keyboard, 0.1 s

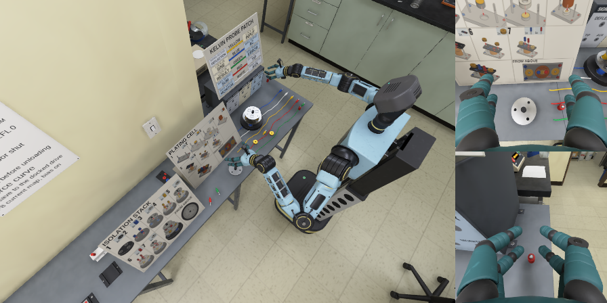R 275 1132 1196, -69 52 50, 59 0 81, 26, tips 19 -21 131, 19 21 131, -19 20 131, -19 -20 131. L 38 1059 522, -57 62 54, 69 0 72, 112, tips 19 66 131, 19 -66 131, -19 -66 131, -19 66 131. Base. Camera 2067, -1 89 45, 100 1 0

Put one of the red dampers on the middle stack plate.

R> f6
